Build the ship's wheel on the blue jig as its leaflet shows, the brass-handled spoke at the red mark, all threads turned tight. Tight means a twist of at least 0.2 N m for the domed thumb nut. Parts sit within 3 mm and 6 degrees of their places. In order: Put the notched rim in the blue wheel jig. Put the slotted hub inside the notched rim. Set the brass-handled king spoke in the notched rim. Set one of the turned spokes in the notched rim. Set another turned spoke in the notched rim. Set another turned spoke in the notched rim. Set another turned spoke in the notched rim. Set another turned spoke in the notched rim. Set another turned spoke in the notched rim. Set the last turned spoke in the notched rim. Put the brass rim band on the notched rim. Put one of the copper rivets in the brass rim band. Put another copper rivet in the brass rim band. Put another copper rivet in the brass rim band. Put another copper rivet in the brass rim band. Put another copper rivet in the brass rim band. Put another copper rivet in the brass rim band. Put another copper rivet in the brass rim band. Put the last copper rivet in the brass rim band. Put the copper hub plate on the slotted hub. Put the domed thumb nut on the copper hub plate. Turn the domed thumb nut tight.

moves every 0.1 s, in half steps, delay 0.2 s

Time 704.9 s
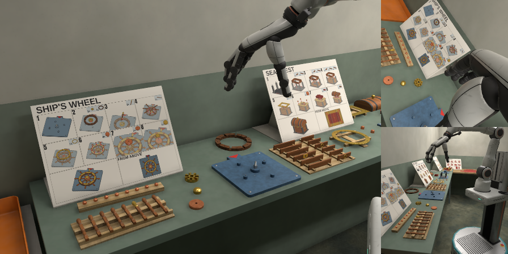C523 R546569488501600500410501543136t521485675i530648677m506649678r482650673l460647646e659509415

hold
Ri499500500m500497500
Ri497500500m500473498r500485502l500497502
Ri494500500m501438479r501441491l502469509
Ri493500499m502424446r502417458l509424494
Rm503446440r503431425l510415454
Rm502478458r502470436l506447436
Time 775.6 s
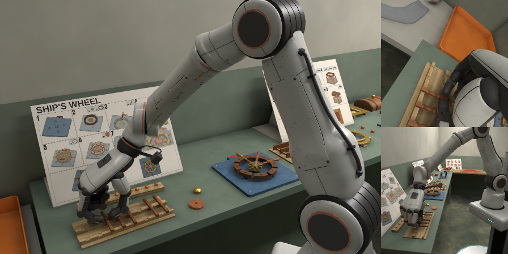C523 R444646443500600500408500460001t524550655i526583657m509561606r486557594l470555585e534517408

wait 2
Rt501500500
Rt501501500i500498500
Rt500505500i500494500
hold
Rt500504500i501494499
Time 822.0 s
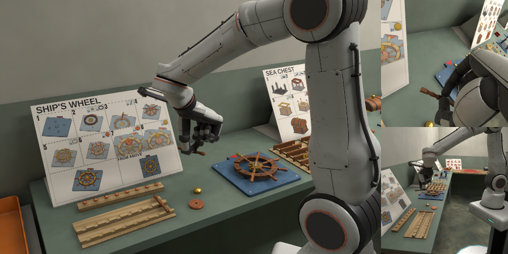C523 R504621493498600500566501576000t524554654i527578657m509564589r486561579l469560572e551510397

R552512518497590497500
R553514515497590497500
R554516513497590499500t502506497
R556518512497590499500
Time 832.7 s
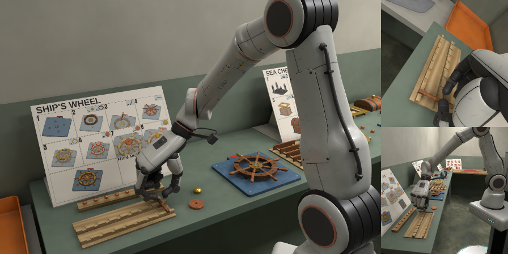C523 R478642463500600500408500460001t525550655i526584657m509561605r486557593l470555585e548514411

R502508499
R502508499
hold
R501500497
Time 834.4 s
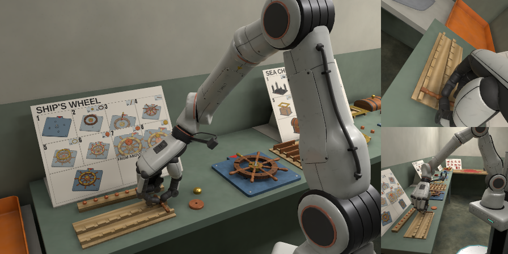C523 R478646463500600500408500461000t524555656i526578658m509561605r486557593l470555585e547515412

Rm500500495r500500496l501501496
Rm500500495r500500496l501501496
Rm500500495r500500496l501501496
Rm500500496r500501496
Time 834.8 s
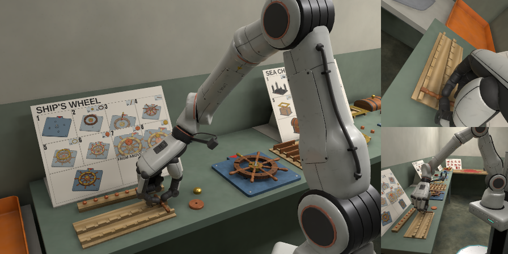C523 R478646463500600500408500461000t524554654i526578656m509561600r486557589l470556581e547515413

Rm500500496r500501496l500501497
R502490499m500500496r499501496l500501497
R502476499m500500496r499501496l500501497
R503458507500516500500m500501496r499501497l500501497
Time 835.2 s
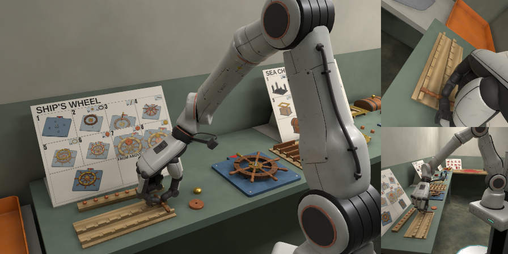C523 R478646463500600500408500461000t524554654i526578656m509562596r486558585l470557577e547515413

R508440518500538500500
R516438530500560500500m500502498r500502498l500501498
R520446539501578502500
R519460537501580502500
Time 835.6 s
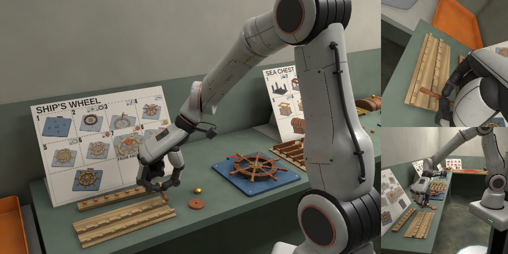C523 R479636466500600500402500480000t524554654i526578656m509563590r486559581l469559573e551512406

R517472532500568500500m500500499r499502499
R515482528502558499500
R514486522504550498500
R512488517502542499500
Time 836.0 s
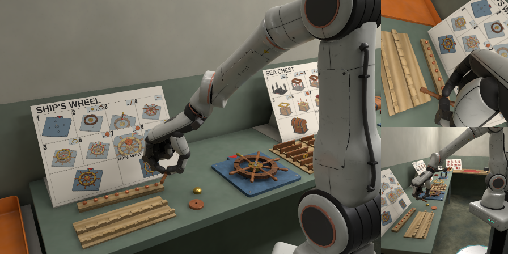C523 R483628474500600499406500535000t524554654i526578656m509564589r486561579l469559572e559508394

R508492514502532499500
R508494514502530499500
R508494512502530499500
R508494512502530499500
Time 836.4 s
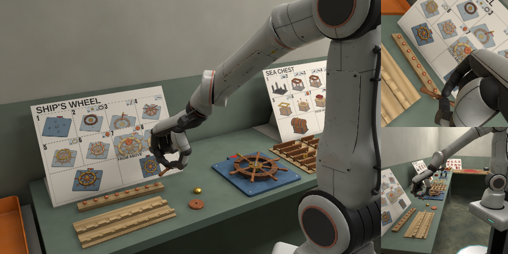C523 R485626477499600499419500559000t524554654i526578656m510564589r485561579l469560572e562507388

R508494512501528497500
R509496511501528497500
R509496511502528499500
R510496513502528499500
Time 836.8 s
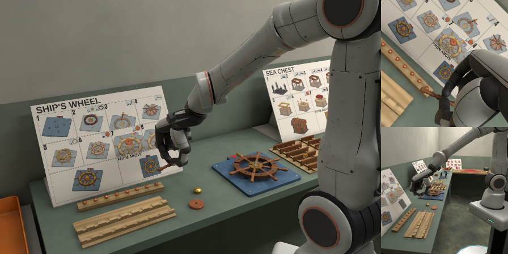C523 R487625481499600499437500578000t524554654i526578656m510564589r485561579l469560572e563507386

R508496514501528497500
R508496512499528498500
R510496513499534498500
R516494515501542497500
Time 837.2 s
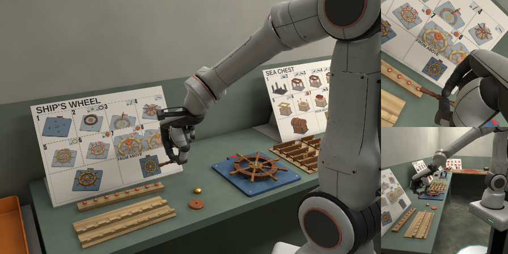C523 R488624483499600500453500588000t524554654i526578656m510564589r485561579l469559572e563507386

R516494521502548499500
R517494523502552499500
R522494525499566498500
R527494530499580498500
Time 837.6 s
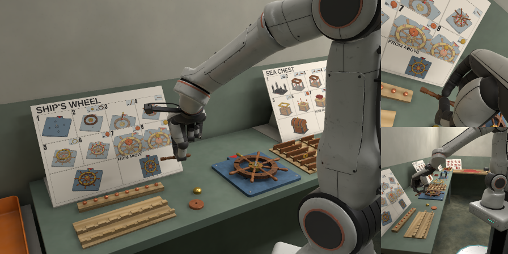C523 R491623487499600500488500599000t524554654i526578656m510564589r485561579l469559572e561507387

R530496532499588498500
R532498532498590496500
R536500530498592496500
R537502527498592496500
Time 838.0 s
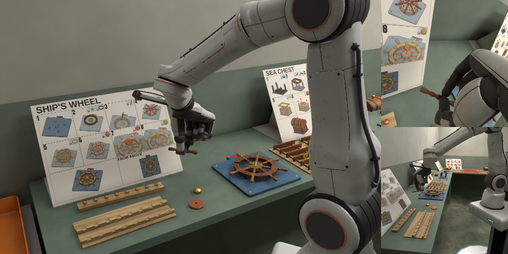C523 R497621494498600500547501588000t524554654i526578656m510564589r485561579l469559572e553509394

R537502527497590497500
R538504525497590499500
R539506524497590499500
R539506522496590500500
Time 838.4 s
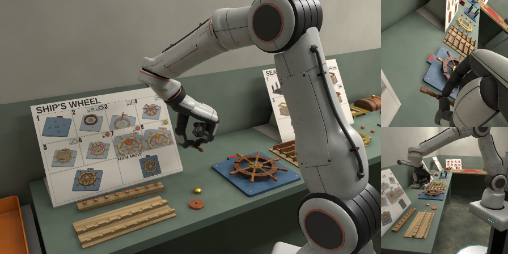C523 R504621500499600501589501546000t524554654i526578656m510564589r485561579l469559572e541515409

R540508521496590500500
R542510520496592500500
R543512518496592502500
R545514517498592501500
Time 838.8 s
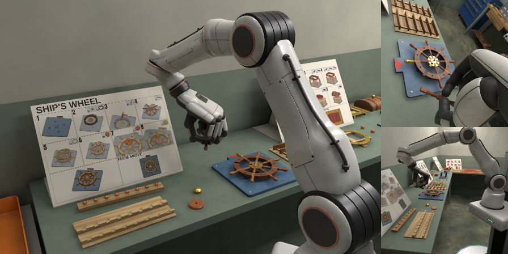C523 R512622506500600501598501478000t524554654i526578656m510564589r485561579l469559572e535526426

R544516515498590501500
R546518514497588503500
R548520513499590503500
R548522513499590503500
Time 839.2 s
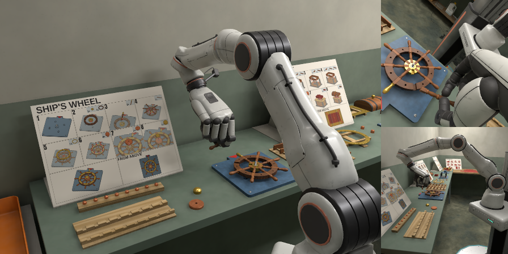C523 R523625511501600501553500416000t524554654i526578656m510564589r485561579l469559572e539536441

R546530510500588504500
R548538509500584504500
R537546505502566504500
R523546503502540504500
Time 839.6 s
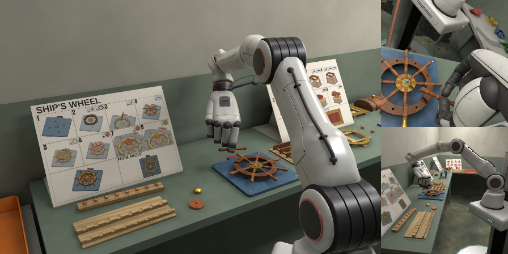C523 R533631514502600500488500401000t524554654i526578656m510564589r485561579l469559572e550541449

R509530500502520504500
hold
hold
R498498496
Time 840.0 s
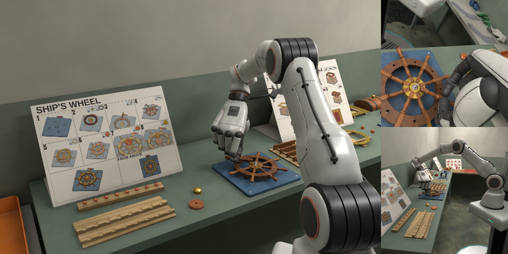C523 R538639515501600499462499408000t524554654i526578656m510564589r485561579l469559572e557542451

hold
R499502498500502500500
R497504499500504500500
R497504499500504500500
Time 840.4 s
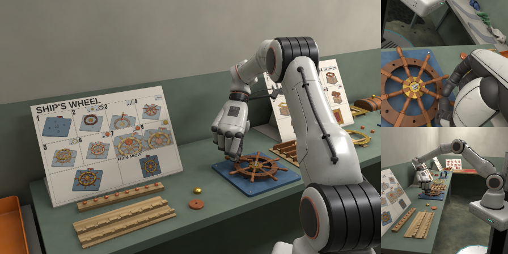C523 R538640515500600500461500408000t524554654i526578656m510564589r485561579l469559572e558541450

R498504496
R499504494
R499502494
R500502496
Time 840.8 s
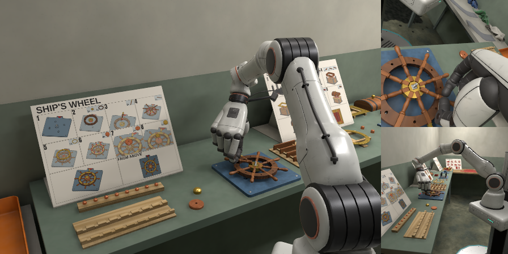C523 R537641515500600499459500409000t524554654i526578656m510564589r485561579l469559572e558542451

R500504496
hold
R501502497
hold
